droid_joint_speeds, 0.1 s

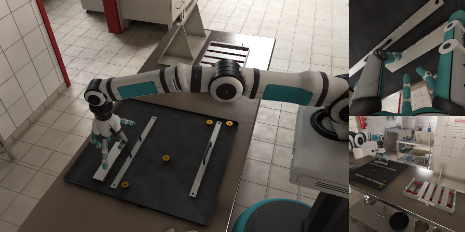R joints -14 75 29 0 76 14, 792 191 68, 0 0 -100, 100 0 0, 49, tips 0 -33 147, 110 -36 132, 19 26 146, -19 26 147, -113 -37 129. Torso joints 742. Base. Camera 273 810 933, 28 -67 -69, -94 -35 -4

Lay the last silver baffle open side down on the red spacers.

[0.02, -0.01, 0.02, 0.01, -0.01, -0.02, 0.69, 0.000, 0.000, 0.000, 0.000, 0.000, 0.000, 0.000, 0.000, 0.000, 0.000, 0.000, 0.000, 0.000, 0.000, 0.000, 0.000, 0.005, 0.098, 0.01]
